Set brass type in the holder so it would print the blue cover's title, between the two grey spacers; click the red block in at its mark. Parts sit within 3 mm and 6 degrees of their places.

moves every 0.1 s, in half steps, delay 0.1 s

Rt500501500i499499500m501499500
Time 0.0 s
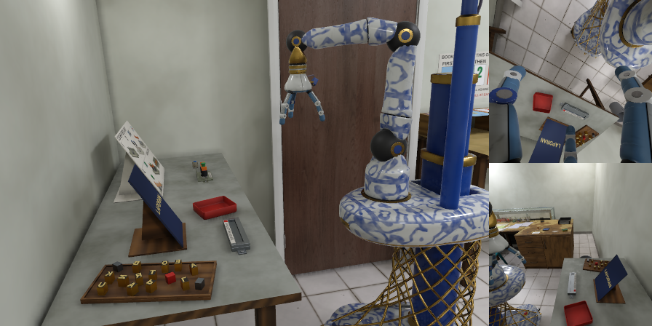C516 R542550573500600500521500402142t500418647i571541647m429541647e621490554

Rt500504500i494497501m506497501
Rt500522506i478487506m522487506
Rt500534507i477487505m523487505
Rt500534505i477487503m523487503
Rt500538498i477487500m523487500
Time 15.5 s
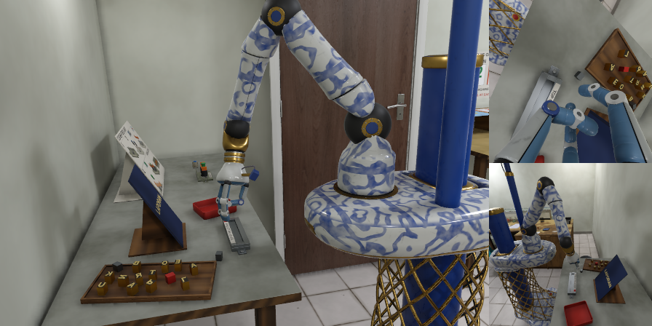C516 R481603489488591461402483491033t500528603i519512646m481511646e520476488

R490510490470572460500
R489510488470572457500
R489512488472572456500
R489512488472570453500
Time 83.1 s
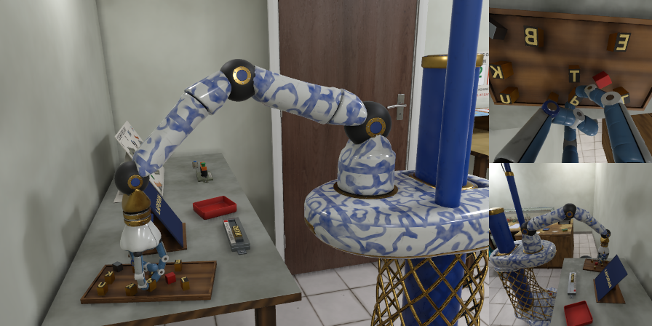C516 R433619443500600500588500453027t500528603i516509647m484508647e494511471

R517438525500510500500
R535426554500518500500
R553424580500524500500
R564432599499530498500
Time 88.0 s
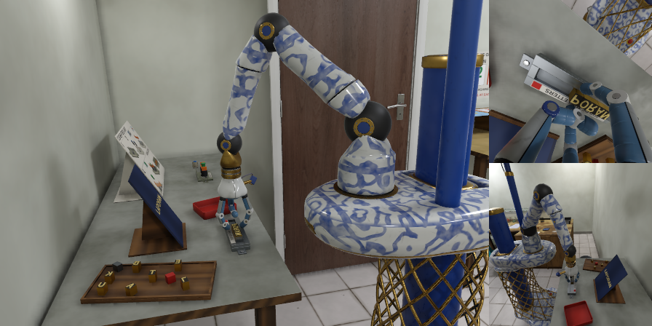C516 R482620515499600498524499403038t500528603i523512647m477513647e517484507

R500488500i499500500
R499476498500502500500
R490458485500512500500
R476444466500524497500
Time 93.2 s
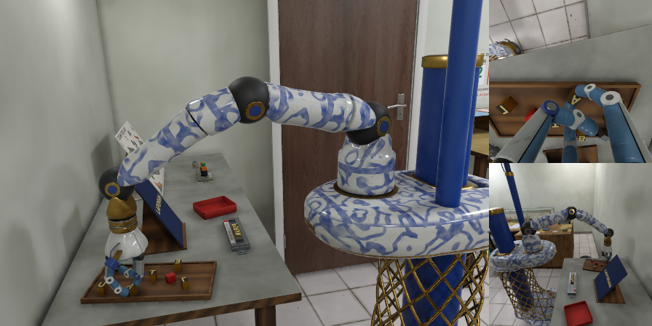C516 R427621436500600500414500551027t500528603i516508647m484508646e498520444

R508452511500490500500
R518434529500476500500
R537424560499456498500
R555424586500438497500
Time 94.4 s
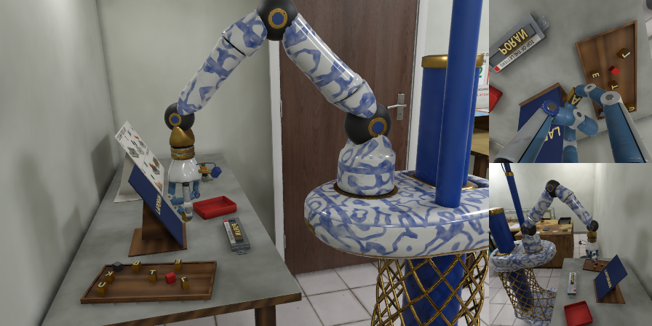C516 R457594482499600500429499429027t500528603i516508647m484508645e517478473

R569522606503412505500
R569532606505414511500
R569548603508420514500
R565560596509426513500
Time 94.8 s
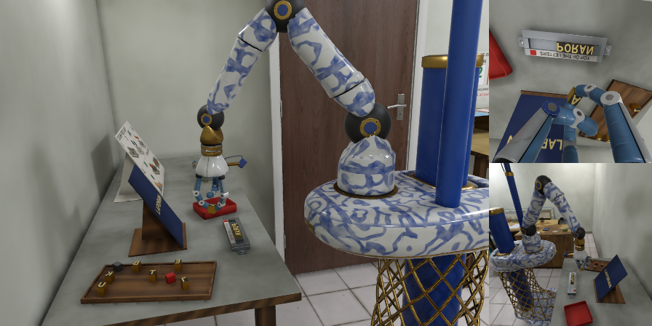C516 R472601507491600501491500400026t500528603i516508647m484508645e524473493

R554562582508442511500
R542554561507460507500
R525542532504478502500
R508532511503490500500
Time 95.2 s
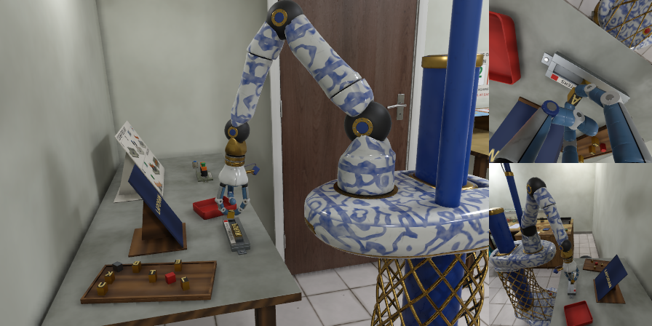C516 R481612520486599502521505402026t500528603i516508647m484508645e525477506

R500518503
hold
R502498499500500500500
hold
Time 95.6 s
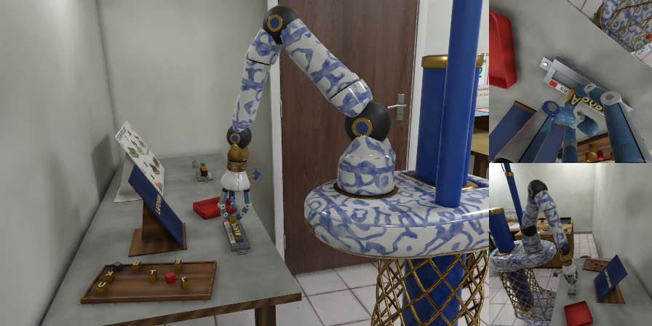C516 R481615520485599503523506403026t500528603i516508647m484508645e523479508

hold
R500508497494502499500
R501518494489502495500
R501518494491502497500
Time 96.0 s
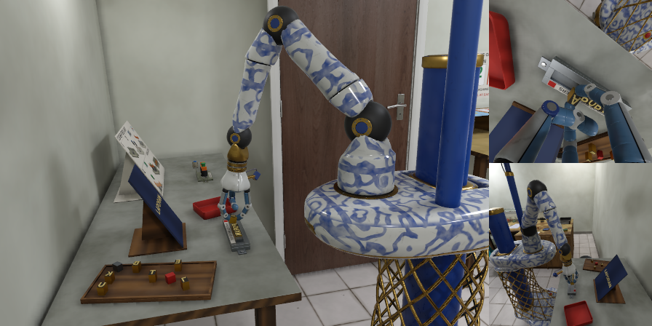C516 R481616520486599500523503403026t500528603i516508647m484508645e523480509

R501510494
R502504496
R502504496
R504502499
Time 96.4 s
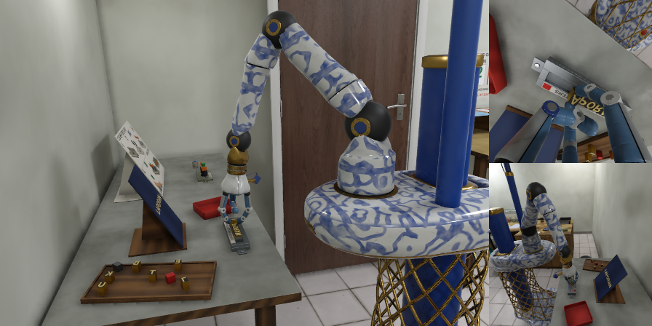C516 R482618519487599497522500403026t500528603i516508647m484508645e522482513

R506500498
R502500499501500492500
R497502500503500483500
R494506499505500479500
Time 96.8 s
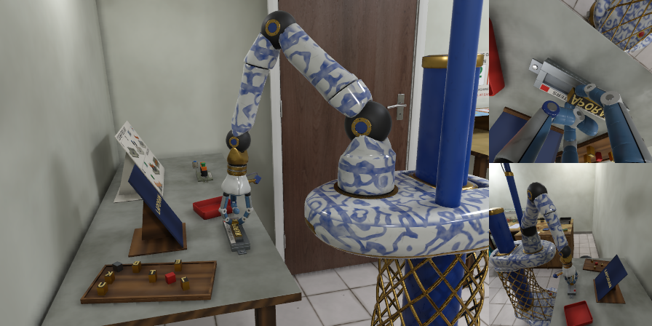C516 R482619518491600498522500403026t500528603i516508647m484507645e521482512

R494506499505500479500
R494504499504500485500e471514469
R494502499504500488500
hold
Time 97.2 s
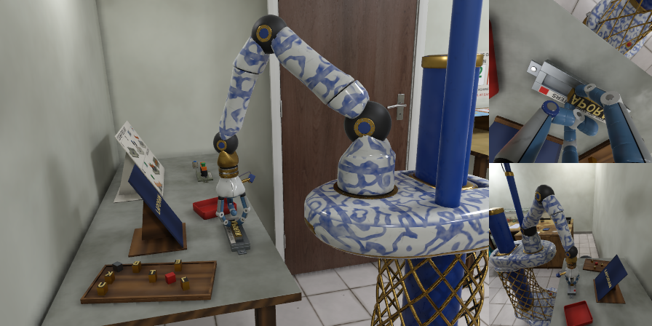C516 R481620518503600500522500403027t500528603i516508647m484507645e515485506

hold
hold
hold
Ri506504500m493504500
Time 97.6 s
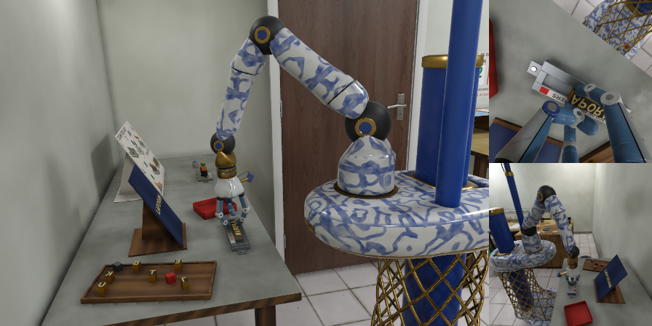C516 R481620518505600501522500403026t500528603i516508647m484507645e514486504

Ri510506500m489506499
Ri511506499m491505498
Ri507504500m493504500
Ri499501500m500501502
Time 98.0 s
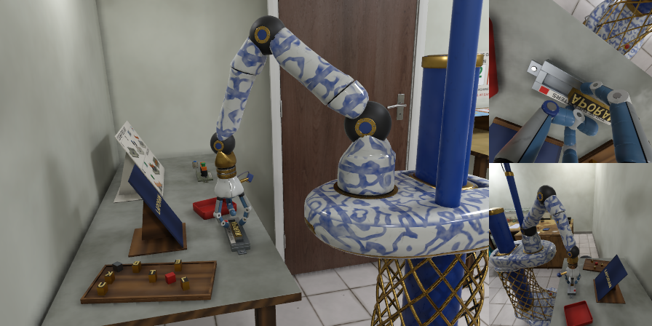C516 R481620518505600501522500403040t500528603i525513646m476512644e514486504

Ri496499500m503500502
hold
Ri497499500m503499501
hold
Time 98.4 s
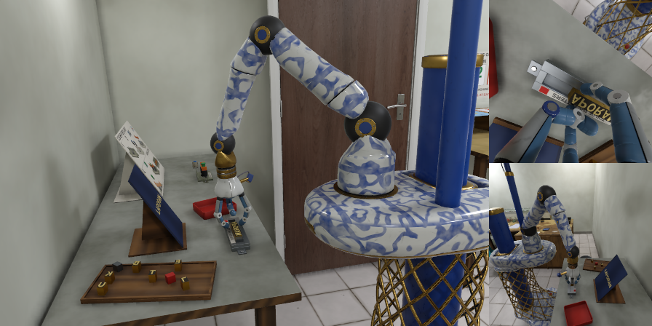C516 R481620518505600501522500403037t500528603i522512646m478513646e514486504

hold
R500488500
R500474497500502500500
R493456480500508500500
R487444458501518502500
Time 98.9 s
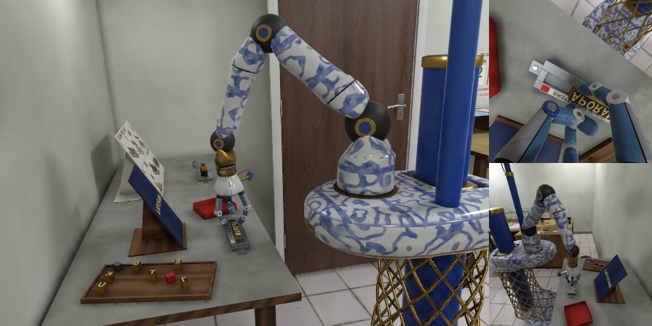C516 R481617518505600501522500402036t500528603i521512647m478512647e515484503

R476432427501534504500
R469428402500548507500
R463434387500560507500
R460446379499566506500
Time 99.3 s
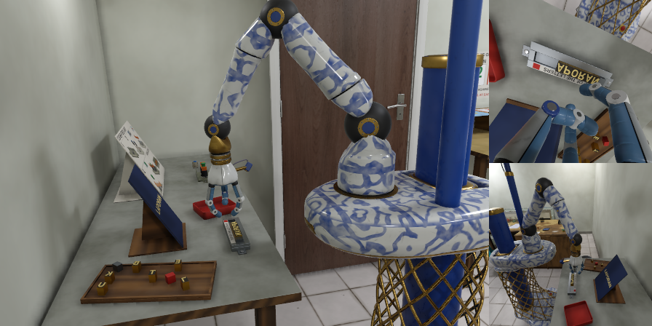C516 R477604504502600501500501400036t500528603i521512647m478512647e521475492

R456462374500570503500
R457478372498572501500
R456500370500572500500
R457520372500570500500
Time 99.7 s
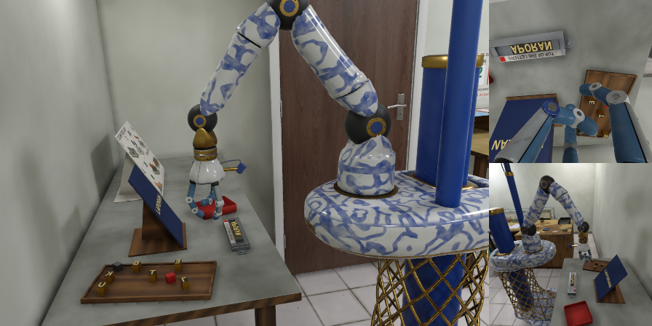C516 R468596478500600501452500412036t500528603i521512647m478512647e523473475

R458542376498566501500
R460558384500560503500
R468562405500546503500
R478558430500532503500
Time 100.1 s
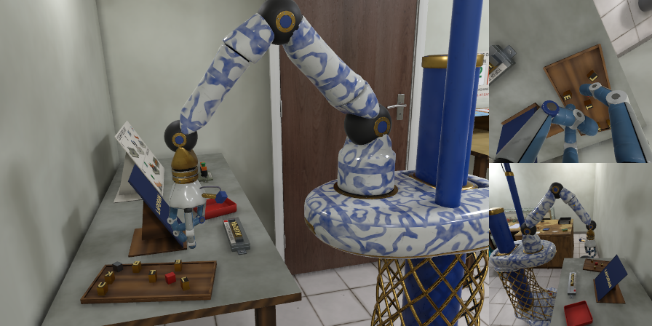C516 R459603452501600501417501444036t500528603i521512647m478512647e516483457

R486544463497518502500
R494532487
R498518501498502501500
R501506502
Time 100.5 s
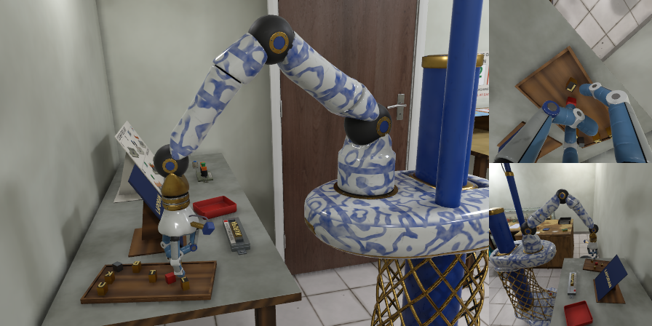C516 R456613442500600500410500457036t500528603i521512647m478512647e511491450

hold
hold
R507510503
R513522505
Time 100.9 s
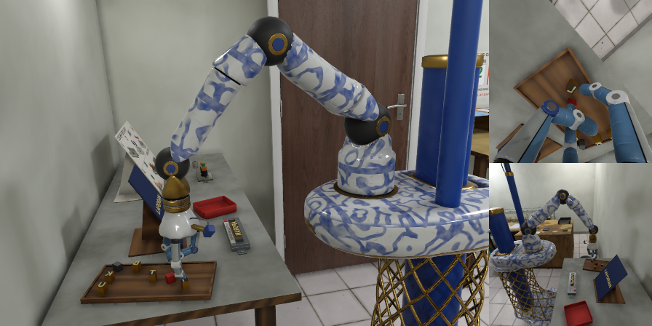C516 R456614442500600500409500458036t500528603i521512647m478512647e511491450

R512528504
R506526501
R501520502
R500514500
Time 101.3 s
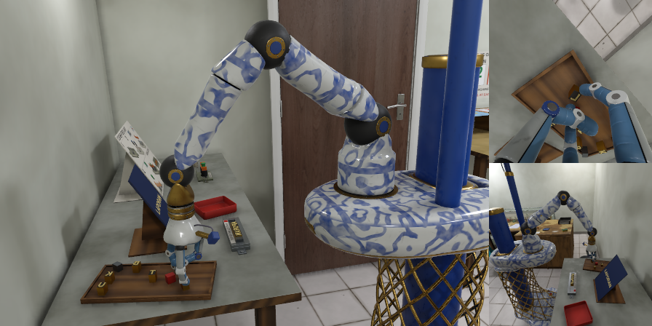C516 R458619442500600500409500458036t500528603i521512647m478512647e509494450

R500510500
R500506500
hold
hold
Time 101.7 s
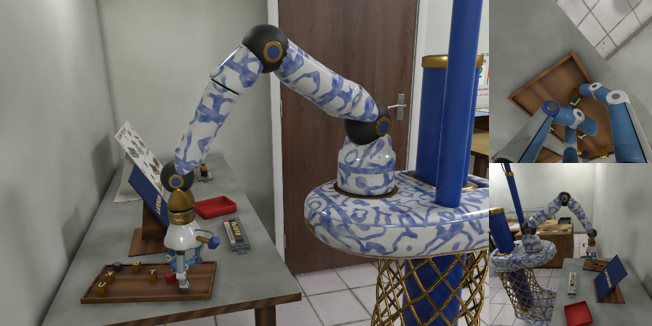C516 R458621442500600500409500458036t500528603i521512647m478512647e508495450

R500500500
hold
Ri494496500m507496500
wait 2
Ri496498500
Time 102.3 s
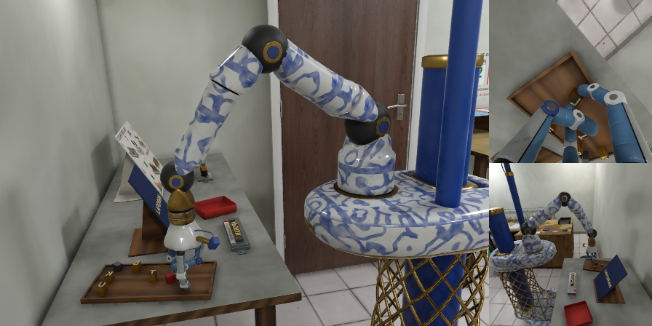C516 R458621442500600500409500458030t500528603i518510647m482510647e508495450

Ri495498499m505498498
Ri492498498m507498497
Ri491498497m509497496
Ri490498497m510498496
Ri489498496m511498496
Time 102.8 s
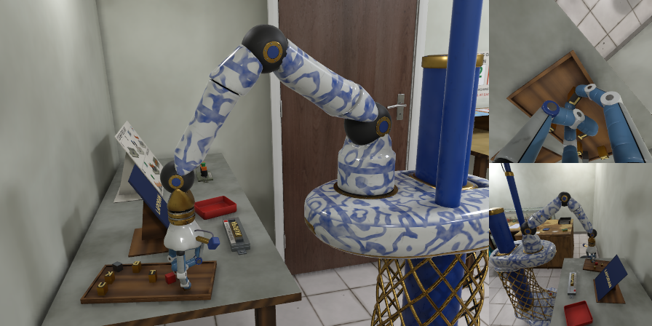C516 R458621442500600500409500458028t500528603i516508647m483508647e508495450

Ri488499495m513499495
hold
hold
R500488500
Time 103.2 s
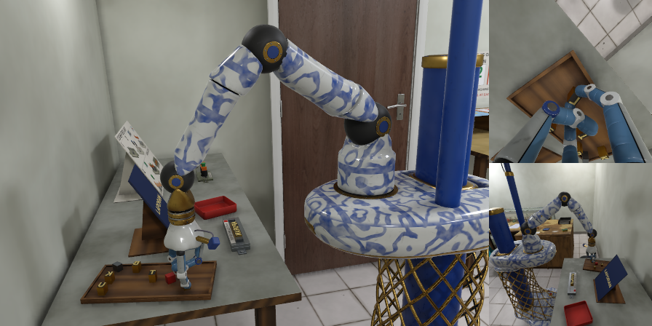C516 R458621442500600500409500458027t500528603i516508647m484508647e508495450

R501476502500502500500
R504456512500510500500
R508440526500520500500
R518428558500538500500e540446519
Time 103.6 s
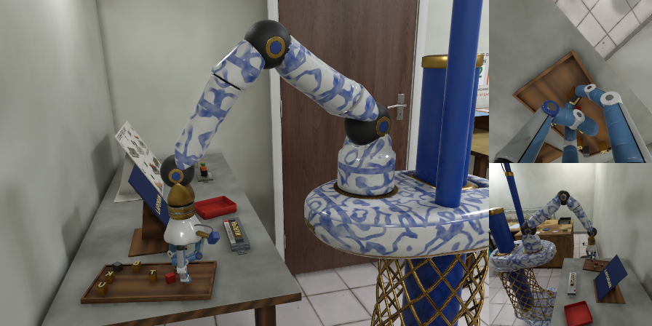C516 R458617443500600500408500460027t500528603i516508647m484509647e510492451

R526426587500554500500
R530432603500566500500
R533442611502572499500
R536456614502578499500
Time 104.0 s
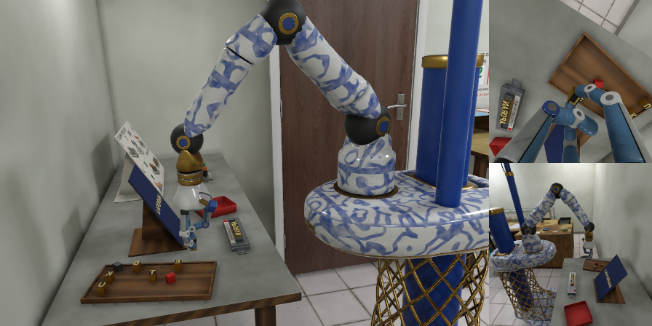C516 R463602459499600499400499494027t500528603i516508647m484509647e519480456

R536468614502580499500
R536482614502582499500
R537494616500582500500
R537512616497578507500
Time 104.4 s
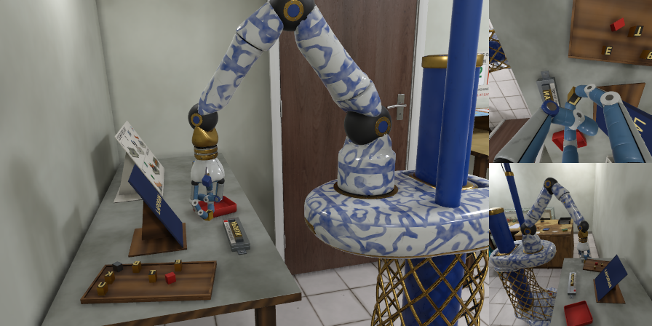C516 R470595483499600500413500549027t500528603i516508647m484509647e524474464

R537526616495576513500
R537542613492572520500
R537554606490564521500
R532558588493550517500e481518596
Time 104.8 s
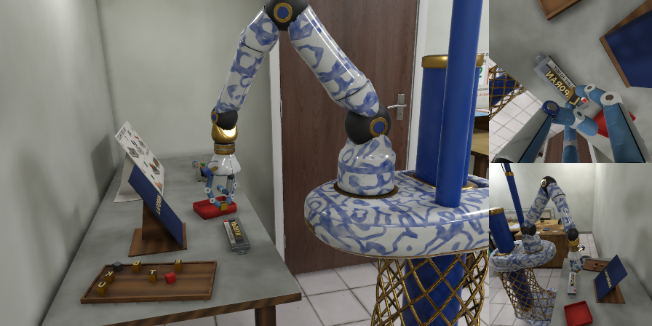C516 R477600506490599497451498587027t500528603i516508647m484509647e522474477

R525554563495534511500e481524581
R513542532496518505500e484522555
R505530511
R501514502
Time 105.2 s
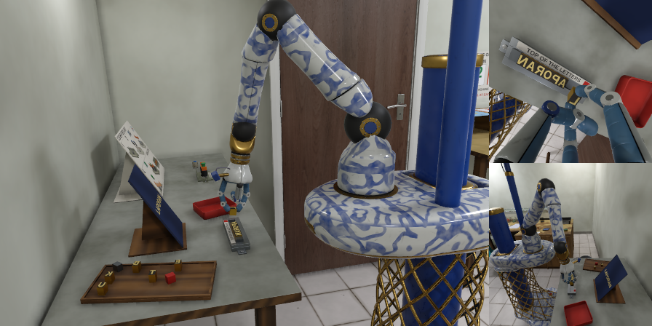C516 R482611520481598496477499597027t500528603i516508647m484509647e518478493

R500504500
hold
R499500498500502500500
hold
